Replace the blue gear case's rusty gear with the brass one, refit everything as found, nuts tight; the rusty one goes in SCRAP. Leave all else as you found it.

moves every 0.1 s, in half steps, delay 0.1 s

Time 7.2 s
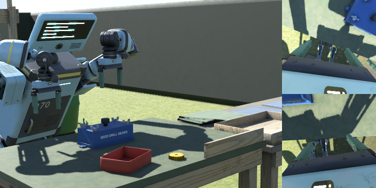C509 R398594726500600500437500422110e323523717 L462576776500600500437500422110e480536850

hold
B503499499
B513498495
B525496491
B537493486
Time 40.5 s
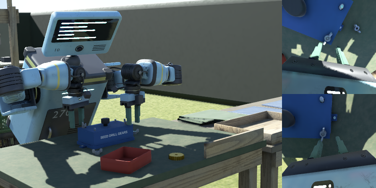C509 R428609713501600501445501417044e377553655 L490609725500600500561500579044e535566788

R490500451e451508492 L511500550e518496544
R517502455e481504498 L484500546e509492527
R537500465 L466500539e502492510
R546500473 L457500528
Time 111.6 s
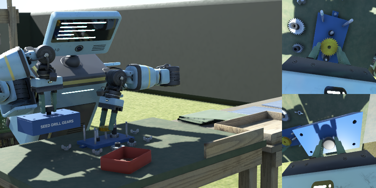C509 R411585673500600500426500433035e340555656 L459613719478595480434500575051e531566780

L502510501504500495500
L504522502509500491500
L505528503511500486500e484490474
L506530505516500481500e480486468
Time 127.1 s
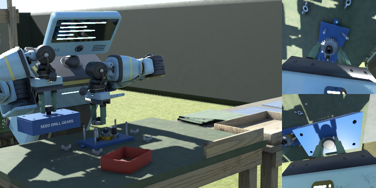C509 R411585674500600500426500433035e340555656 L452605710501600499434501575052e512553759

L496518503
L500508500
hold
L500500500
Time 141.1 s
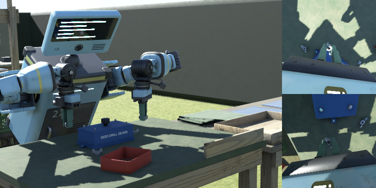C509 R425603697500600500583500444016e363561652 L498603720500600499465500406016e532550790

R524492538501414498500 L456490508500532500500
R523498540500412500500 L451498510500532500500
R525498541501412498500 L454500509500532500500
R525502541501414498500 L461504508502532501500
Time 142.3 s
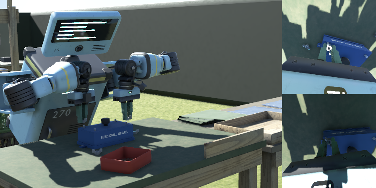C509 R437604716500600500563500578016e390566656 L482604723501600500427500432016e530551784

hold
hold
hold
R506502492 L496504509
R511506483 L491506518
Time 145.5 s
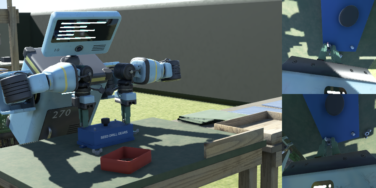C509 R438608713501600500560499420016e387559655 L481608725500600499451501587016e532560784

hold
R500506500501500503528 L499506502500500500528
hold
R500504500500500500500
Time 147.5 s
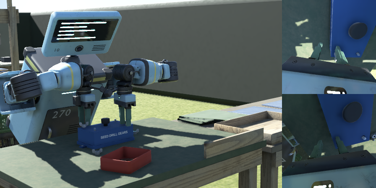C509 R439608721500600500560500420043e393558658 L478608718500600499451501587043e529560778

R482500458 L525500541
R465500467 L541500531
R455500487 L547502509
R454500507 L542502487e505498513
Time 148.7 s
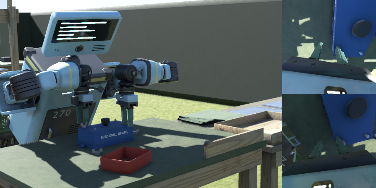C509 R437608724500600500560500420044e395558659 L481608715500600500451500587044e528561777

R505500458e467508486 L501500543
R480500459e451510481 L526500539
R463500466e444504482 L542500529
R453500477 L548500516
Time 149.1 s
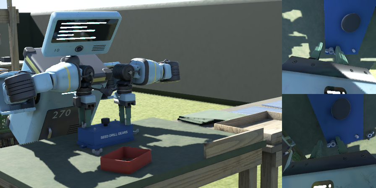C509 R438608716500600500560500420044e389559656 L481608723500600499451501587044e531561782

R454500502 L545500490e507500517
R465500527 L531500468e496496494
R487500540 L509500458
R507500546 L488500456
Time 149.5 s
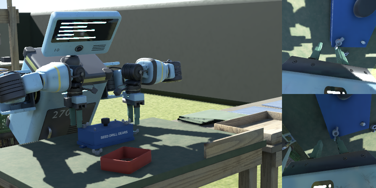C509 R429608716500600500560500420044e382558654 L489608722500600500451500587044e533561786

R527500540 L467500462
R541500531 L457502475
R546500507 L453502500
R542502482 L462500524
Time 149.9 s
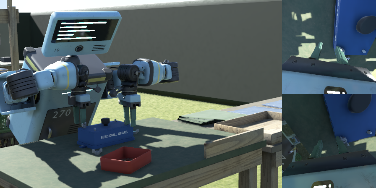C509 R434608724500600500560500420044e393556658 L484609714500600500451500587044e529561777

R526502464 L477500538
R507500454 L496500545e515494529
R483500456 L520500541
R466500466 L538500532
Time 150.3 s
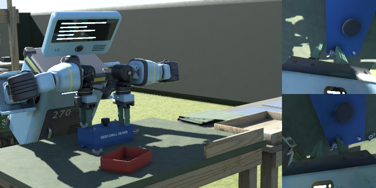C509 R440609718500600500560500420044e392559657 L479609721500600499451501587044e530561780

R459500478 L543500516
R468500493 L534500503
R506500501e505492503 L496500500
R541500502 L461500503
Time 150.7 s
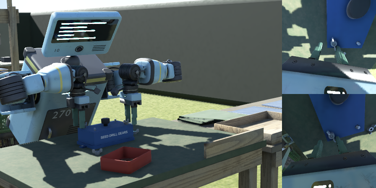C509 R433609713500600500560500420044e383559654 L486609725500600499451501587044e533561787

R535500501 L463500502
R513502502
hold
R500500500500500500460 L500500500500500500460
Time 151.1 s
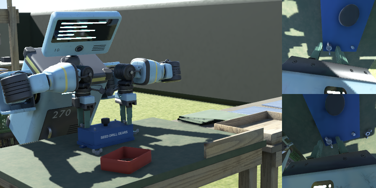C509 R438609714500600500560500420044e387559655 L481609726500600499451501587044e532561784

R501500498500500500460 L500502500500500500460
R501500498500500500463 L500502500500500500463
hold
hold
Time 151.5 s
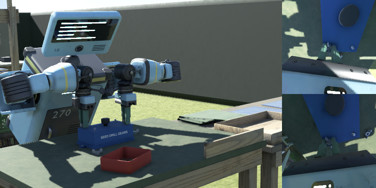C509 R439609713500600500560500420016e387559655 L481609725500600499451501587016e532561784

hold
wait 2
R500500500500520500500 L500500500500520500500
R500500500500542500500 L500500500500542500500
R500500500500566500500 L500500500502566501500e501504498
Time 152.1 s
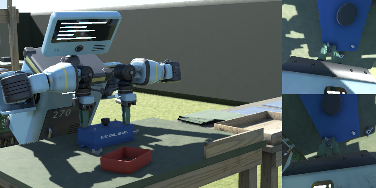C509 R439609713500600500551500414016e387559655 L481609725500600499461501592016e532561784

R500500500500584500500 L500500500502584501500
R500498500499594502500 L500500500500592500500
R501498503499594502500e496476503 L500500500500594500500
R501498503500594500500 L500500500500594500500
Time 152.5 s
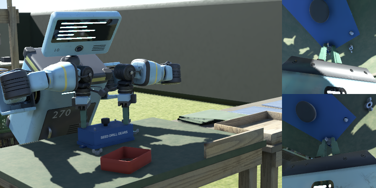C509 R438609713500600500482499402016e386555656 L481609726500600500531500595016e532564783

R501498503500594500500 L500500500500596500500e499506497
R501498503500594500500 L500500500501596498500
R501498503500592500500e496478505 L500500500501592498500
R501498503502578501500 L500500500500578500500
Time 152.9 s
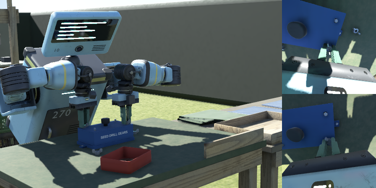C509 R438609713500600499423499437016e385551657 L481609726501600500585500553016e532566783

R501498503502564501500 L500500500500564500500
R501500503500552500500 L500500500500552500500
R502500501500540500500 L500500500500540500500
R502500501500524500500 L500500500500524500500
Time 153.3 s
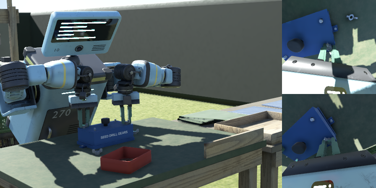C509 R438609713500600499406499467016e385549657 L481609726500600499598500520016e532567783

L500500500500512500500
hold
hold
R502500501501504498515 L500500500500506500515
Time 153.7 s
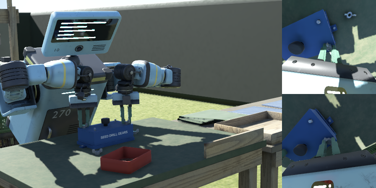C509 R438609713500600499404499473017e385548658 L481609726500600499599500515017e532568783

hold
R500500500
hold
R500500500500502500504 L500500500500500500504
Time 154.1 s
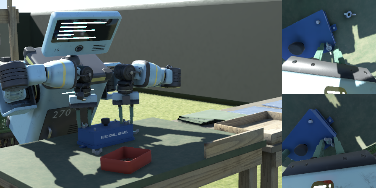C509 R438609713500600500403500474032e385549657 L481609725500600499599500512032e532568782

hold
R500492500 L500494500e498490499
R500478500 L500484500e496480498
R500468496500496500500 L501474503e499484502
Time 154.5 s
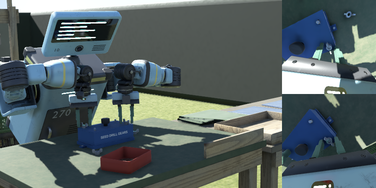C509 R439607713500600500403500475036e384548658 L481607725500600499599500513036e532566783

R502468492500492500500 L500468504500496500500e499484502
R511476477500478500515 L505472513500482500515e502480510
R521486452500458500500e487512494 L508482529500462500500
R530494430500444500500e483520489 L515492547500444500500
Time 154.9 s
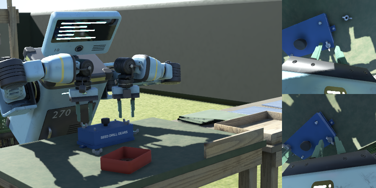C509 R441601708500600500409500458050e382547657 L482602729500600499596500527051e533562786

R537500415500440500500e486530487 L520498565500432500500
R540502408500438500500e494528490 L522502575500424500500
R540502408500436500500 L523506576502422501500
R537508415499436497500 L519514567502422501500
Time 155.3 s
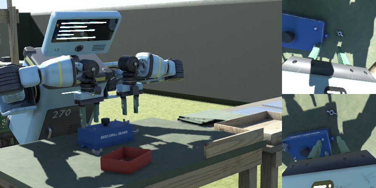C509 R448601691499600500433500426051e380552655 L486602742501600499573500568051e537561797

R532518429499436497500 L515526552500422500500
R524534445498438499500 L510538534500428500500
R516550463498442499500e503530495 L506546521500440500500
R508552479498454499500e500524496 L502542510500460500500
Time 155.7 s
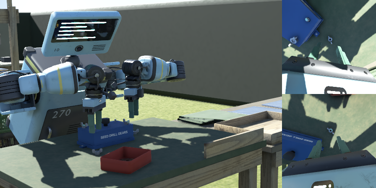C509 R455608676499600500479500402051e381560654 L489610753500600499521501598051e540564810

R503540493498476499500e500518496 L501528503500482500500
R501526498500490500500e496512498 L500516500500494500500
R500514500 L502508501
hold
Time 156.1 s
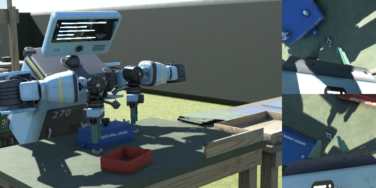C509 R455614675499600500492500400051e381563653 L489614753501600499512501599051e540567811

hold
hold
R500512500 L501512498
R500526500 L503526499
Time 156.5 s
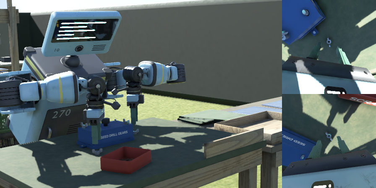C509 R455616675500600500491500400051e381564653 L489615753501600499512501599051e540567811

R498540499 L502540501
R498546499 L502546501e501520503
R498540499 L500538500e500514500
R498524499 L500524500
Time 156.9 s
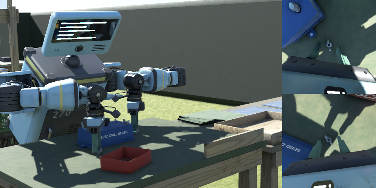C509 R455624675499600500491500400051e381567653 L489623753501600500512500599051e540571812

R500512500 L500512500
R500506500 L500506500
hold
hold
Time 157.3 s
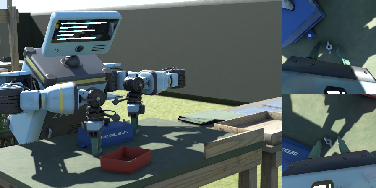C509 R455626675499600500491500400051e381569653 L489626753501600499512501599051e540572812

R500500500500500500460 L500500500500500500460
R500500500500500500460 L500500500500500500460
R500500500500500500460 L500500500500500500460
R500500500500500500472 L500500500500500500471
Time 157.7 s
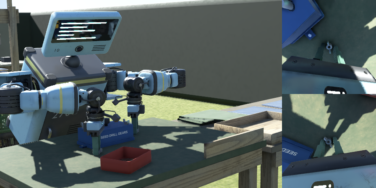C509 R455626675499600500491500400021e381569653 L489626753501600499512501599022e540572812

hold
hold
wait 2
R500486500 L500488500
R500470500 L500474500
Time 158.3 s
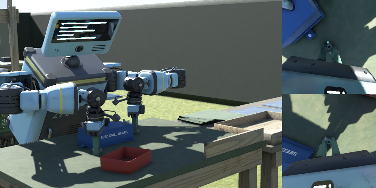C509 R455626675499600500491500400016e381569653 L489625753500600499512501599016e540572812

R500460500498492499500 L500464500500494500500
R499456502500480500500e501474503 L498458499500486500500
R501456503501456498500e501476503 L498458499500464500500
R501458503501430498500e502480501 L499460497500442500500
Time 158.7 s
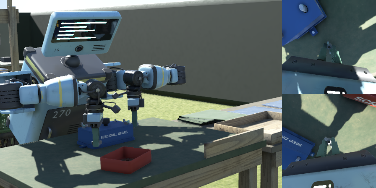C509 R455616675500600500509500400016e381564653 L489616753501600499499501600016e540567811

R497460505500418500500 L497462496500428500500
R498458508500414500500 L494460495500424500500e496468494
R497460514500412500500 L490462493499422502500e492464489
R496462518501410498500 L487466489499420502500e492468485
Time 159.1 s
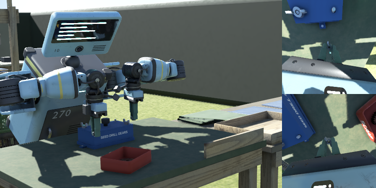C509 R455607677500600500567500426016e381561654 L488607752500600499445501584016e539561810

R495468524501412498500 L484470488500420500500e491470478
R493476528500412500500 L479474483500422500500e490466475
R492484534500412500500 L475482479500422500500
R490492539501412498500 L471488477500420500500
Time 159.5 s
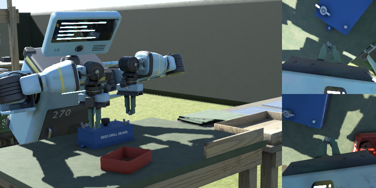C509 R454602682500600500597500475016e382560654 L484602749501600500411501545016e538555806

R489498541501412498500 L469496476499420502500
R492498540501412498500e510502503 L469498476499420502500
R492500540500412500500e512500503 L469500476500422500500e480470464
R492500540500412500500e514506503 L469500476500422500500e479468465
